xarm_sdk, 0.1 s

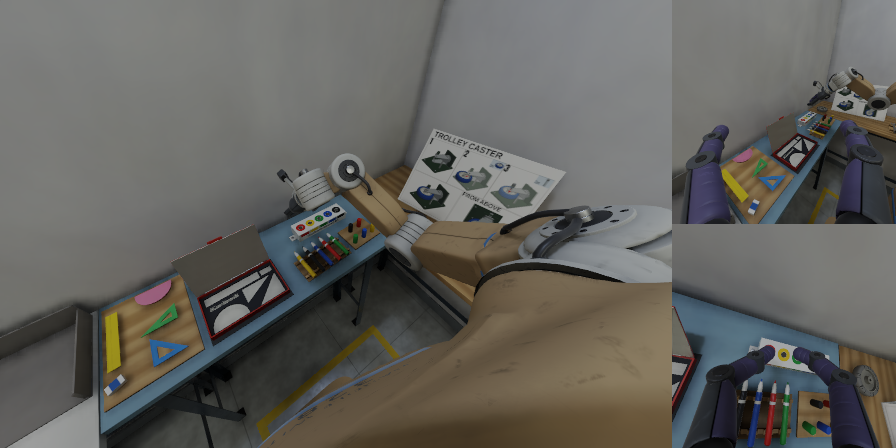R 557 -265 1057, 69 -16 -70, 12 -94 33, 20, tips 0 -19 146, 0 18 147. L 329 311 1226, 62 -78 -7, -78 -62 8, 126, tips 0 75 146, 0 -74 147. Base. Head -37 46. Camera 80 -47 1498, 56 -42 -72, -60 -80 0
right.set_servo_cartesian([557.1, -265.1, 1057.1, 154.9, -39.0, 23.5])
right.set_gripper_position(137)
right.move_thumb(0.0, -18.6, 145.9)
right.move_index(0.0, 18.3, 146.7)
left.set_servo_cartesian([328.6, 310.6, 1226.4, 131.2, -83.8, -2.7])
left.set_gripper_position(850)
left.move_thumb(0.0, 74.6, 146.0)
left.move_index(0.0, -74.1, 146.5)
base.move(0.0, 0.0, 0.0)
head.move(-36.7, 45.9)

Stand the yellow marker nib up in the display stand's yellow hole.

right.set_servo_cartesian([531.2, -242.7, 1018.9, 160.4, -32.5, 15.5])
right.set_gripper_position(133)
right.move_thumb(0.0, -18.3, 146.1)
right.move_index(0.0, 18.2, 146.2)
left.set_servo_cartesian([328.7, 310.8, 1226.6, 131.8, -83.9, -3.3])
base.move(0.2, 0.0, 0.0)
head.move(-36.7, 45.8)
